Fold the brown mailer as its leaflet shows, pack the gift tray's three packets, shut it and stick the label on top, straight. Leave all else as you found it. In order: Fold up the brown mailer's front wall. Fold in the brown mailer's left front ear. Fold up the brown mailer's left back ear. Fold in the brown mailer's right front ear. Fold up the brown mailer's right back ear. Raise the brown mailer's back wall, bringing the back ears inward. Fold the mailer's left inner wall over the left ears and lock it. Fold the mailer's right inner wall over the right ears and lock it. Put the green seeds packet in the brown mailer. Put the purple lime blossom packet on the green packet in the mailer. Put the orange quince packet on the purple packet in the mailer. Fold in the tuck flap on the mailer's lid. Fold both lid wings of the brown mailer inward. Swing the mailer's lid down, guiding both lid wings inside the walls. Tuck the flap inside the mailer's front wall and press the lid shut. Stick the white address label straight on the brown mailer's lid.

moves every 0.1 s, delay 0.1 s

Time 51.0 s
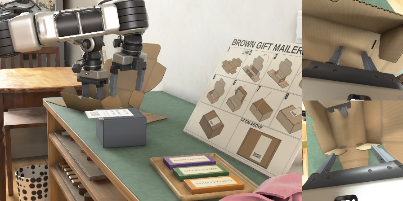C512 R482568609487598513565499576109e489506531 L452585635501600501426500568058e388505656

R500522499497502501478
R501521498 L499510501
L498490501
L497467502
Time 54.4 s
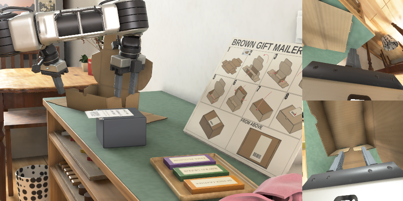C512 R481570610488598514566497575054e489506531 L417582677523594525425500566000e339503674

R502516500499502499500 L510512499500502500500
R501514500500502499500 L509504496
L507501496497502498500
L505499497495503495500
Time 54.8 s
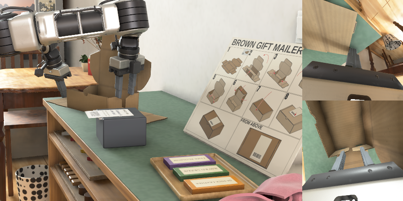C512 R481570610491598518568493573045e489506530 L420585677523594525427500568000e343504674

L505494497492504491500
L507488496490505489500
R501513499 L509483495490505489500
L512480492491505490500
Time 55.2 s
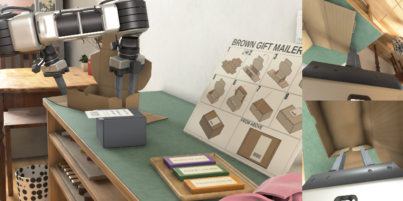C512 R481570610492598518568493573045e489506529 L421582676535593512432516571000e336506674

L515479489493505491500
L517481486494504492500
L518486484495502495500
L518493484497501497500
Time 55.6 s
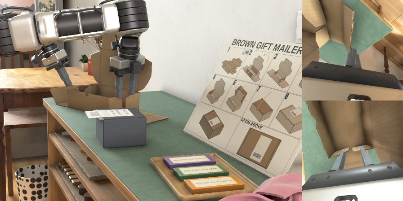C512 R481570610492598517568493573045e489506529 L426572672546589502439531573000e331506674

L516504486498501499500
L513514489e516499501
L509524493
L506526495
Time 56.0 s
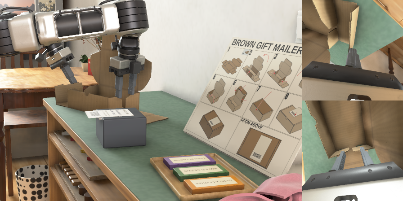C512 R481570610491598518568493573045e489507530 L431573667548588499440533573000e336505674

L510501493502499502500
L514482488504498504500
L520475483507497507500
L523478480508496509500
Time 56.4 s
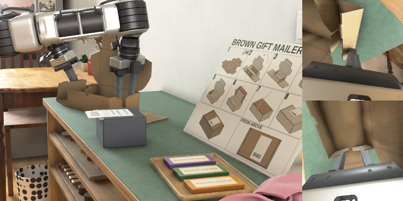C512 R481570610491598517568493573045e489507529 L436572663544590504437527573000e342503674

L526484478509495510500
L526490477510495511500
L525496478510495511500e555482476
L522501481509495510540
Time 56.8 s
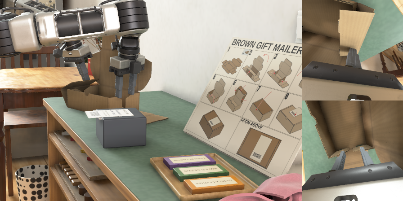C512 R481570610491598517568493573045e489507530 L446566653529594520429507570000e363494668

L513502489505497506540
L505502496502499502540
L502501500500500500526
hold
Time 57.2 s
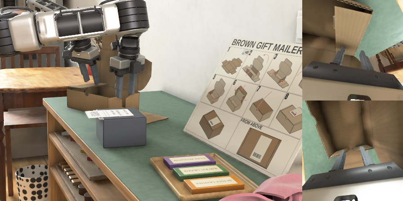C512 R481570610491598517568493573045e489506529 L450566649521594528426496568059e376491661

hold
L501503501
L500510503500500497500
L499518504501501495503
